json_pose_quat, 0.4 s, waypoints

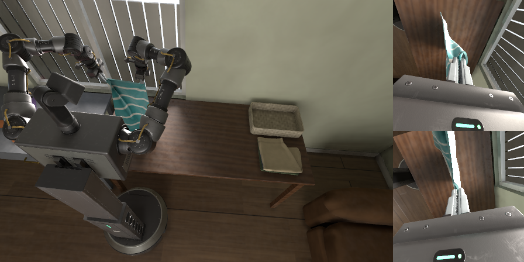R 555 -117 534, 13 17 -98, 99 -1 13, 3. L 552 120 518, 14 -17 -97, 99 -3 15, 4. Base. Camera -369 -508 1408, 57 3 -82, 10 -99 4
{"right": {"position": [0.555, -0.117, 0.534], "rotation": [0.013, -0.701, -0.705, -0.108], "gripper": 0.003}, "left": {"position": [0.552, 0.120, 0.518], "rotation": [0.113, 0.719, 0.686, -0.008], "gripper": 0.004}, "base": [0.000, 0.000, 0.000]}

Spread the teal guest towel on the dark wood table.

{"right": {"position": [0.559, -0.117, 0.545], "rotation": [0.013, -0.702, -0.704, -0.107], "gripper": 0.000}, "left": {"position": [0.558, 0.120, 0.530], "rotation": [0.112, 0.809, 0.578, 0.007], "gripper": 0.000}}
